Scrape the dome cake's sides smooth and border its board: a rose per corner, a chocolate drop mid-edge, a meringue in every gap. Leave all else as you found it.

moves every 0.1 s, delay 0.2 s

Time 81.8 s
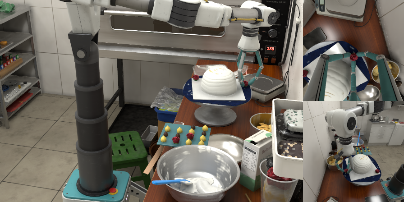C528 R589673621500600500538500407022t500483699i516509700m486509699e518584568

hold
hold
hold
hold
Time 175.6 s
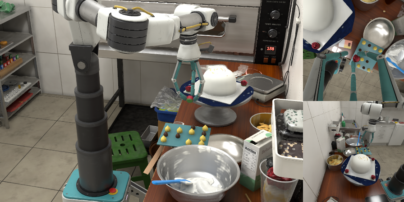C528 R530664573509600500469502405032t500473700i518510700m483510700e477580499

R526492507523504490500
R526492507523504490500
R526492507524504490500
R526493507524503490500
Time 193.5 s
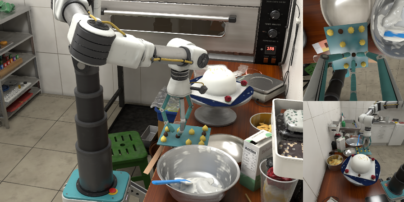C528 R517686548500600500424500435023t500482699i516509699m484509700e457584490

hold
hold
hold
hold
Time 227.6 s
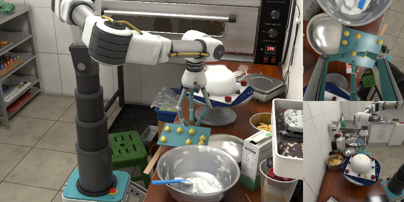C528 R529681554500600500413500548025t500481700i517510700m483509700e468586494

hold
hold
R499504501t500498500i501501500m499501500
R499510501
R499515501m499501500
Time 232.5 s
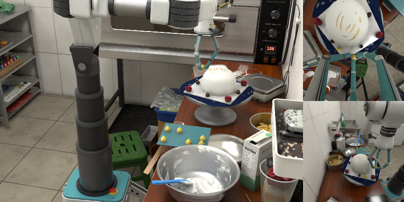C528 R546663636499600499400499510017t500485700i512507700m487507700e517582553

R500511500
Rt500504498i496497498m505498498
hold
hold
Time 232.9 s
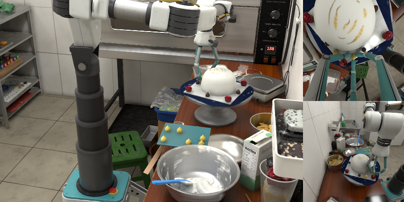C528 R547673636500600500400500510017t500485700i512507700m487507700e517587553

hold
Rt500502499i497497499m503498499
R499499501t500501500i499499500m501499500
Rt500499500i500501500m499500500
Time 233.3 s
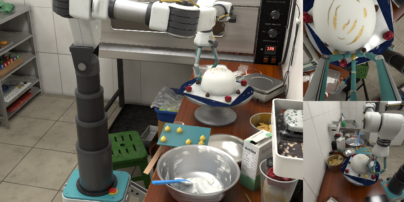C528 R547673636500600500400500510016t500485699i513507700m488508699e517588553

Rt500499500i501501500m499501500
Rt500498500i502501500m498501500
Rt500498500i502501500m498501500
Ri503501500m497501500
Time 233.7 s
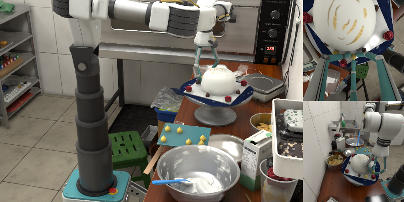C528 R547673636500600500400500510019t500484699i514508700m486508700e517588553

Rt500499500i502501500
R499497501
R498485502t500499500
R497470502e501481498
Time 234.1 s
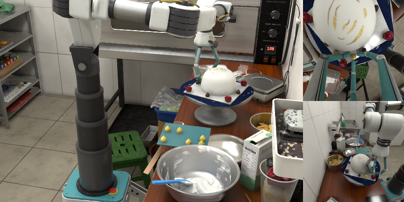C528 R547673636500600500400500510025t500482699i517509700m483509700e517588553

R495452500e500473494
R492441495500499500500e498468489
R487439482
R483446469500498500500
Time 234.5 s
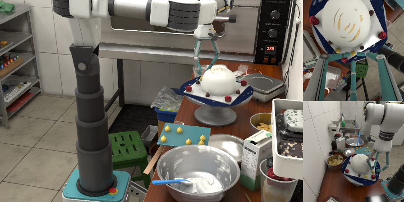C528 R546663636500600500400500510026t500481699i517510700m483509700e517583553

R479465453500498500500
R476484443500497500500
R476504437
R477516436500497501500
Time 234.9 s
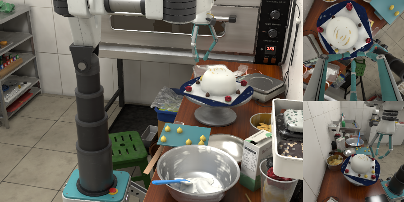C528 R541647625501600500400501508026t500481699i517510700m483509700e514574543

R477524437
R478527439499497501500
R478528439
R478529439499498500500e451510452
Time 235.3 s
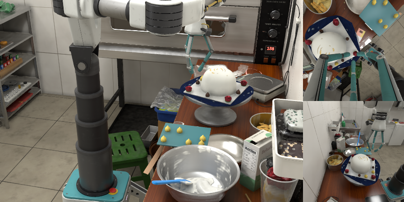C528 R534652603500600501400500505026t500481699i517510700m483509700e502576523

R478529439499498500500e448507454
R478529439500497500500
R478529439
R479529440500498500500
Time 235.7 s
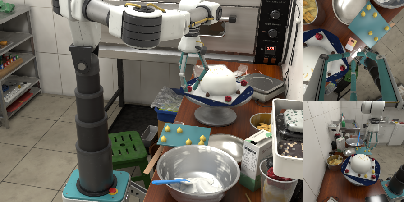C528 R527662583500600500400500502026t500481699i517510700m483509700e487579507

R480530445499498500500
R483531454499498500500
R488532469
R493531484
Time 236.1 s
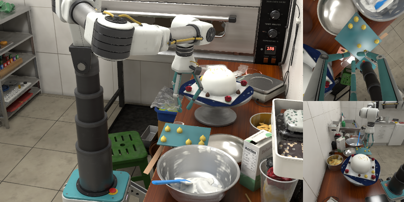C528 R521672563500600500400500500026t500481699i517510700m483509700e469582495

R497522495
R499511499
hold
hold
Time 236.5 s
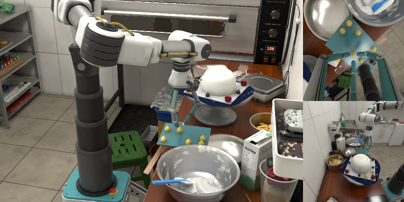C528 R519682556500600500400500499026t500481699i517510700m483509700e463586492

hold
R499504502t500498500i501501499m499501499
R500510502
R499515502m499501500
R500516501
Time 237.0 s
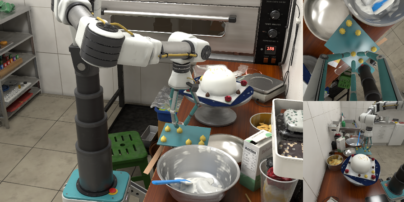C528 R519683556500600500400500499026t500480699i517510700m483509700e463586492

R499513501e500502500
R499509501
hold
hold
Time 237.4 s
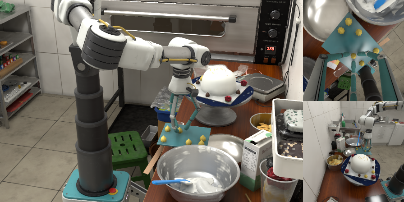C528 R519688556500600500400500499029t500479699i518510699m482510699e464588493

hold
hold
Rt500504500i496498500m504498500
hold
Rt500504500m504497500
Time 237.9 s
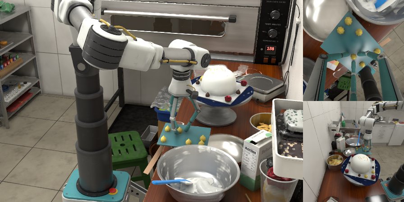C528 R519689556500600500400500499029t500479699i518510699m482510699e464588493

Rt500504500i497498500m504497500
Rt500504500i497498500m504497500
Rt500504500i496498500m505498500
Rt500502499i497498499m504498498
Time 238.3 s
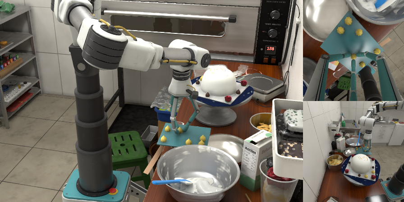C528 R519689556500600500400500499018t500484700i514508699m487507700e464588493

Rt500503499i496498499m505497498
Ri496498498
Rm504497498
hold
hold
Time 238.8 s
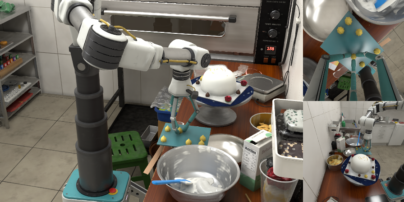C528 R519689556500600500400500499017t500485699i513508700m488507700e464588493

hold
R499497501
R499490502
R499478502
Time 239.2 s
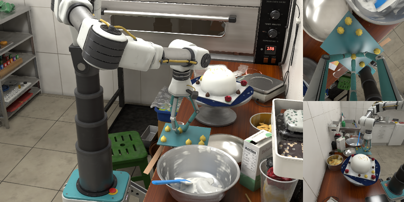C528 R519689556500600500400500499017t500485699i513508699m488507699e464588493

R501463504500499500500
R504448506
R510439512500497500500
R516436520500496501500e517477506
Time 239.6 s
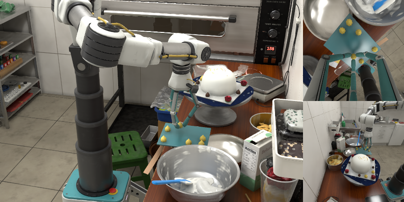C528 R519682557500600500400500498017t500485699i513508699m488507699e463586492

R523440528499494501500e530478513
R530447536499492501500
R536456543499490501500
R540466548499489501500
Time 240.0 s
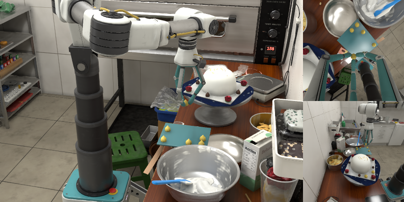C528 R525662563500600500400500493017t500485699i513508699m488507699e468579494

R543474552499488501500
R545479553499488501500
R545482554500488501500
R546483554500488501500
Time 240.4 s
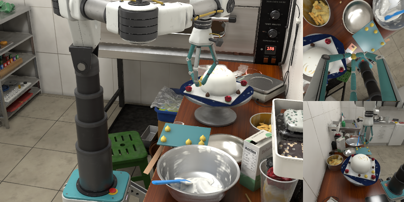C528 R538651578498600499402498481017t500485699i513508699m488507699e486575505

R546483554500488501500t500503499i497497499m504498499
R546483554500488501500
R545484554499488501500
R545484554500488500500
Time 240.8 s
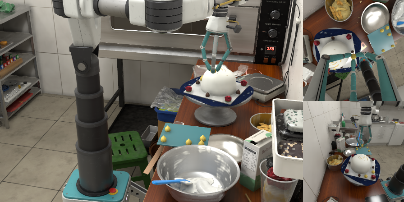C528 R553646596496600498405496468017t500485699i513507699m488507699e502573523

R545489555500488500500
R545497554500488500500
R541512551500489501500
R535530544500490501500
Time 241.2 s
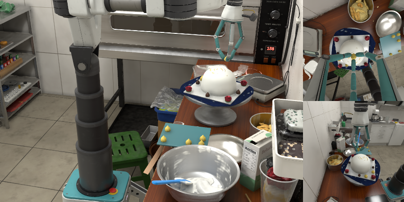C528 R568641613495600497411494455017t500485699i514507699m488507699e514571544

R526547533500492500500
R515558520500494499500i496499499m503498499
R506560510
R500554503
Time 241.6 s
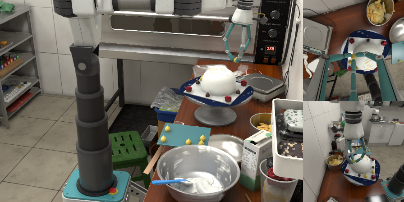C528 R580651627493600496417492445017t500485699i514507699m488507699e520575566

R497543500
R497532500
R497521500
hold
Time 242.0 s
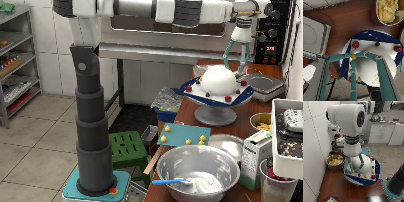C528 R580669628494600496418493444017t500485699i513508699m487507699e520585570

hold
hold
hold
Rt500501499i498499499m502499499
Rt500501500i500500501m500500501
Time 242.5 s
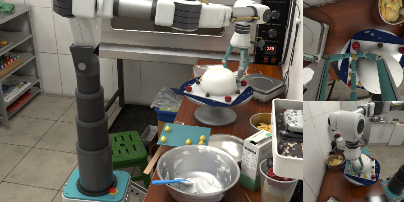C528 R580673628494600496418493444017t500485699i513508699m487507699e520587569

Rt500499500i501501500m499500500
Rt500498500i502501500m499501500
Rt500497500i502501499m498501499
hold
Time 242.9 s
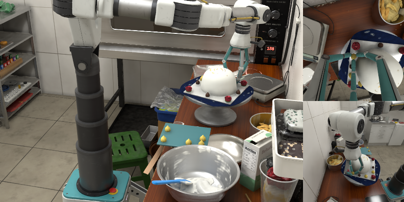C528 R580673628494600496418493444019t500484699i514509700m486508700e520587569

Ri501500500m498501500
Rt500499500m498501500
R499492501
R500478502
R499461501
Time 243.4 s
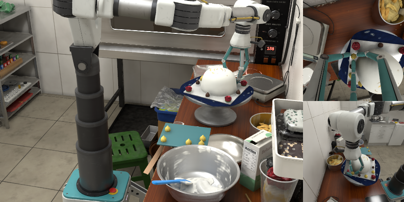C528 R580673628494600496418493444024t500482699i516509699m484509699e520587569

R498445499500501500500
R493436494500502500500
R486433488500504500500
R476440479500506499500
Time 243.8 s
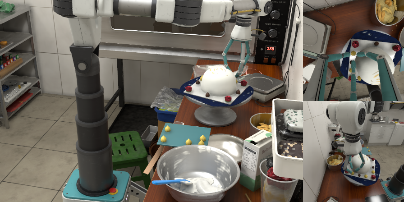C528 R580663628495600497417494444025t500481699i516509699m483510699e520582568

R465453468500508499500
R456472460500510499500e481482439
R450490455500511499500e476491435
R448505454500512500500e472501435
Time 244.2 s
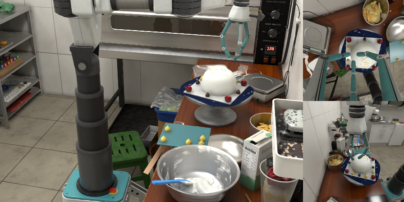C528 R574644622496600497414495449025t500481699i516509699m483510699e518572557

R447515454500512500500
R449521455500511500500
R449525456500511500500
R449527456500511500500
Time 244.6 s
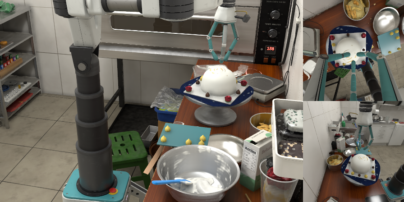C528 R558643607497600498408497461025t500481699i516509699m483510699e510570535

R450527456500511500500
R450527456500511499500
R450527456500511499500
R450526457500511499500
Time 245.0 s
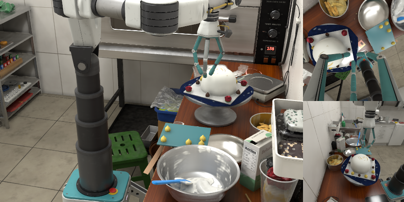C528 R542651591498600499404498472025t500481699i516509699m483510699e497575517

R450526457500510500500
R450526457500510500500e440508461
R450527456500510500500e436507464
R455531460500510499500e439507470
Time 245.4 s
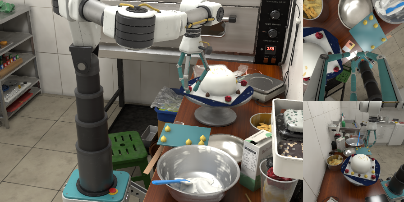C528 R526661576500600499401499485025t500481699i516509699m483510699e481579502

R462537468500508500500e449509477
R474540478500506500500
R485538488
R493529496
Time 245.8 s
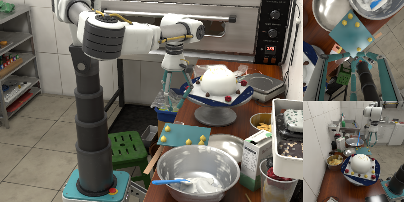C528 R512671562500600500400500495025t500481699i516509699m483510699e462582491

R498517500
hold
hold
hold
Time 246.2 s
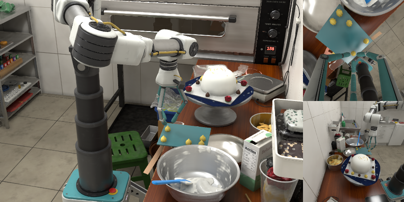C528 R508682559500600500400500498025t500481699i516509699m483510699e458585490

hold
R499504501t500498500i502501500m499501500e497497499
R499510501
R499515501
R499516501
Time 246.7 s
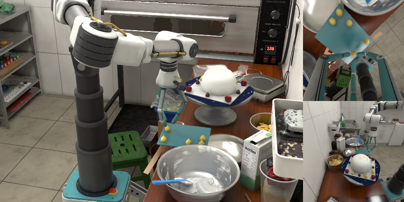C528 R508683559500600500400500498026t500481699i516510699m483510699e459585490

R499513501
R499508501
R499504502
hold
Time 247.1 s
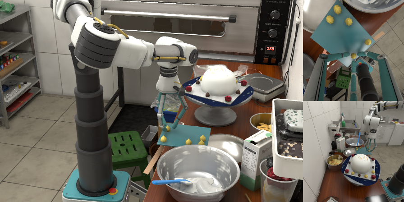C528 R508688559500600500400500498028t500479699i518510699m482510699e460586491

hold
hold
Rt500502500i498499500m502499500
Rt500504500i496498500m504497500
Rt500504500
